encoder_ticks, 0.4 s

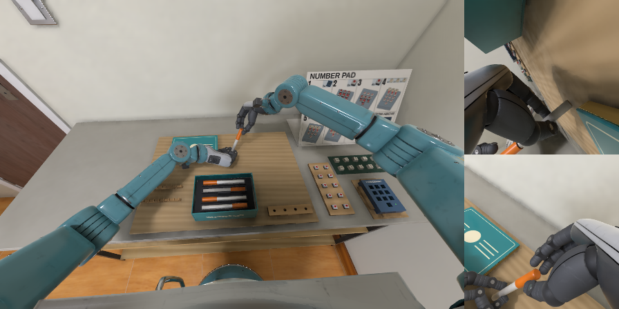R joints 74 30 -69 82 69 -57 40, 593 -70 941, -19 38 -91, 96 27 -9, 19, tips 15 29 124, 24 64 126, 6 64 125. L joints 42 16 -47 77 87 -41 -141, 565 -31 849, 78 -50 -38, 58 80 13, 0, tips 16 -36 124, 17 -57 126, 7 -45 63. Torso joints 302. Base. Camera 146 -5 1351, 62 -4 -78, -6 -100 0
2895,2392,1265,2980,2838,1403,2506,19,15,29,124,24,64,126,6,64,125,2522,2234,1512,2921,3041,1577,440,0,16,-36,124,17,-57,126,7,-45,63,302,0,0,2048

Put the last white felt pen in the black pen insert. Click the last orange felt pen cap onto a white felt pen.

2908,2396,1274,2976,2853,1387,2495,19,16,29,124,24,64,126,6,64,125,2522,2235,1512,2921,3041,1577,440,0,17,-47,121,18,-45,121,7,-45,63,302,0,0,2048
